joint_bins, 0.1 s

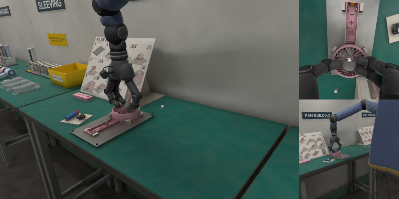R joints 111 28 -119 106 -68 13 87, 739 -121 51, -1 -1 -100, 19 98 -1, 35, tips 0 -30 158, 15 26 159, -15 28 159. Torso joints 595. Base. Camera 148 -634 376, 77 52 -36, 54 -84 -7

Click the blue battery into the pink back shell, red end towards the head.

128 128 128 128 128 128 128 61 128 128 128 128 128 128 128 128 128 128 128 128 128
